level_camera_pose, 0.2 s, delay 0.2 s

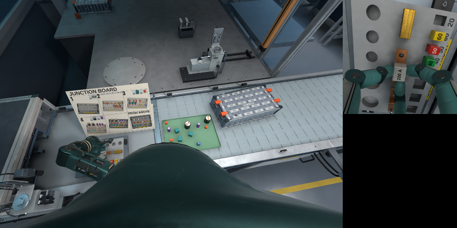R -376 779 200, 0 100 -1, -19 -1 -98, 19, tips 0 -19 152, 16 10 152, -13 8 151. Base. Camera 843, 0 87 50, 100 0 0
R406695300500600499481499402019t500500500i500500500m500500500 B500500500

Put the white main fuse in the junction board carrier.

R406697300500600499481499402004t500504498i497495497m501497499
